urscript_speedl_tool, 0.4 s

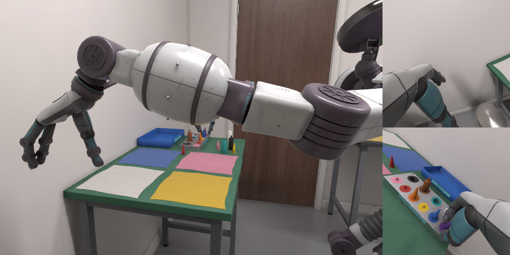R 92 366 1574, 0 100 0, -100 0 -1, 25, tips 22 35 153, 30 81 154, 6 81 155. L -288 197 559, 0 100 0, 100 0 -5, 119, tips 21 13 152, 30 -130 154, 6 -130 154. Base. Camera 413, 0 21 98, 100 0 0

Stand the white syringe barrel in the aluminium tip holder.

speedl(in_tool([0.000, 0.000, -0.029, 0.00, 0.00, 0.00]), a=5) # right
rq_move(178) # right
set_thumb([0.000, -0.012, 0.000]) # right
set_index([0.000, 0.015, 0.000]) # right
set_middle([0.000, 0.015, 0.000]) # right
speedl(in_tool([0.000, 0.000, 0.000, 0.00, 0.00, 0.00]), a=5) # left
rq_move(0) # left
set_thumb([0.000, 0.000, 0.000]) # left
set_index([0.000, 0.000, 0.000]) # left
set_middle([0.000, 0.000, 0.000]) # left
set_base([0.000, 0.000, 0.000])
